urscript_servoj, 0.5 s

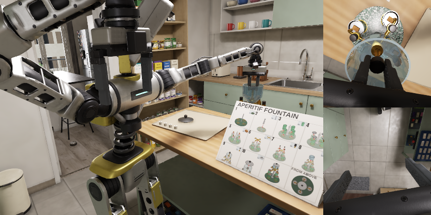R joints 159 54 -120 99 -49 113 -138, 330 -289 462, 0 0 -100, 0 100 0, 110. L joints 124 81 -106 59 -94 108 -111, 354 639 288, 0 -1 -100, -100 -4 0, 27. Torso joints 483. Base. Camera 641 -598 555, -57 77 -29, 81 58 -5
servoj([2.7713, 0.9467, -2.0977, 1.7227, -0.8491, 1.9648, -2.4020]) # right
rq_move(0) # right
servoj([2.1652, 1.4063, -1.8482, 1.0260, -1.6493, 1.8852, -1.9411]) # left
rq_move(193) # left
set_torso([0.483])
set_base([0.000, 0.000, 0.0000])

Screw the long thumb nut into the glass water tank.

servoj([2.7716, 0.9444, -2.0970, 1.7191, -0.8480, 1.9666, -2.4028]) # right
servoj([2.2393, 1.3984, -1.9457, 1.0227, -1.6272, 1.8743, -2.8655]) # left
rq_move(158) # left
set_torso([0.482])
set_base([0.000, 0.000, 0.0004])
